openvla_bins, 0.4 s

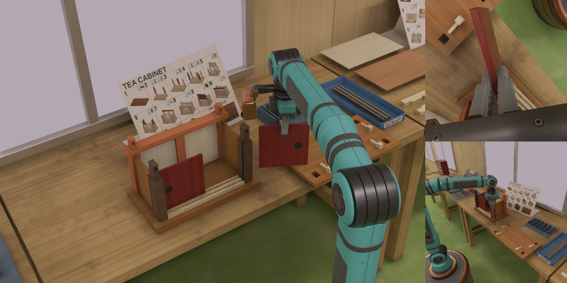R 216 -37 1748, 5 80 60, 5 60 -80, 6. Base. Camera 2042, -5 -80 -59

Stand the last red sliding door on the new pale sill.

70 165 97 125 86 98 1 128 128 128
